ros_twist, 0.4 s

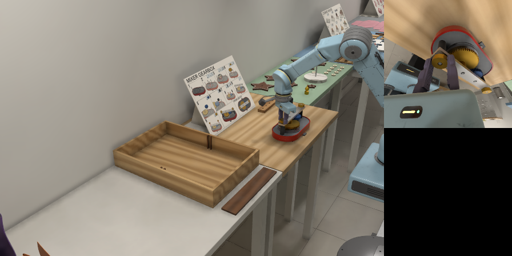R 520 132 953, 0 0 -100, 84 -55 0, 29. Base. Camera -121 1568 1702, 56 -70 -46, -79 -61 -4

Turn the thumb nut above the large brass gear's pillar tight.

twist: {linear: {x: -0.021, y: -0.015, z: 0.001}, angular: {x: 0.00, y: 0.00, z: -1.85}}
gripper: {position: 0.020}
cmd_vel: {linear: {x: 0.000, y: 0.000}, angular: {z: 0.000}}
